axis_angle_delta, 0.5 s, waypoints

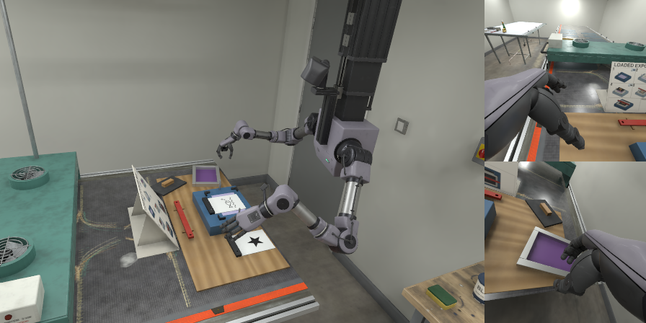R 492 -522 174, -5 10 -99, 96 -28 -7, 43, tips 15 18 125, 23 76 126, 5 76 126, -11 40 66, -27 37 59. L 559 351 308, 30 -54 -79, -87 -50 1, 96, tips 15 12 123, 26 -105 124, 5 -106 125, -16 -106 122, -40 -102 103. Base. Camera 752 1376 1095, -17 -88 -44, -99 16 7

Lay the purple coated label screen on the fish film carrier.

right position: 1.1 -0.7 0.0; rotation: 0.49 -0.70 0.52 8.3; gripper: 4.3; thumb: 0.0 0.0 0.0; index: 0.0 0.0 0.0; middle: 0.0 0.1 0.0; ring: 0.0 0.0 0.0; little: 0.0 0.0 0.0
left position: 0.0 0.0 0.0; thumb: 0.0 0.0 0.0; index: 0.0 0.0 0.0; middle: 0.0 0.0 0.0
base: 0.0 0.0 0.0
